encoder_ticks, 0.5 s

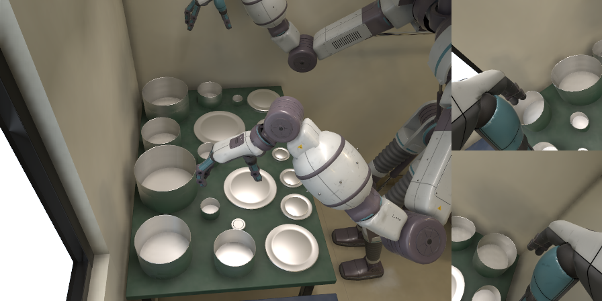R joints 59 13 2 106 14 -112 1, 755 -299 362, 0 0 -100, 100 0 0, 119, tips 21 -14 152, 30 130 154, 6 130 155. L joints 48 46 -8 112 44 -95 22, 691 389 310, 0 0 -100, -100 0 0, 119, tips 21 13 152, 30 -130 154, 6 -130 154. Torso joints 526. Base. Camera 718 1084 1141, -1 -69 -72, -100 2 0
2724,2196,2076,3251,2204,771,2062,119,21,-14,152,30,130,154,6,130,155,2596,2566,1952,3325,2548,966,2293,119,21,13,152,30,-130,154,6,-130,154,526,0,0,2048

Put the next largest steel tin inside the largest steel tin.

2717,2192,2072,3240,2203,790,2060,119,21,-14,152,30,130,154,6,130,155,2612,2544,1923,3315,2533,972,2290,119,21,13,152,30,-130,154,6,-130,154,526,0,0,2048
